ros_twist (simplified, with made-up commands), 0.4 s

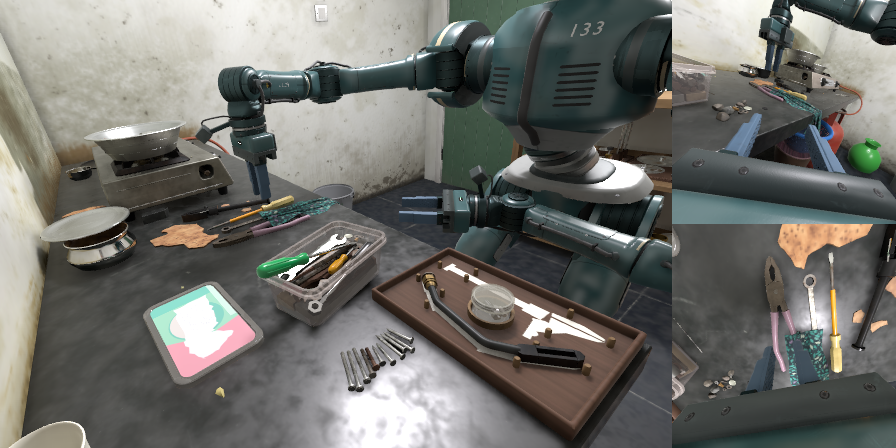R 532 -342 92, -1 0 -100, -3 -100 0, 26. L 306 -143 31, 61 -79 0, -79 -61 1, 62. Base. Camera 803 306 330, -52 -74 -44, -79 61 -9

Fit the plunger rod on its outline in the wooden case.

right_twist: {linear: {x: 0.021, y: -0.258, z: -0.039}, angular: {x: -0.01, y: 0.00, z: -0.64}}
right_gripper: {position: 0.026}
left_twist: {linear: {x: 0.000, y: 0.000, z: 0.000}, angular: {x: 0.00, y: 0.00, z: 0.00}}
left_gripper: {position: 0.062}
cmd_vel: {linear: {x: 0.000, y: 0.000}, angular: {z: 0.000}}
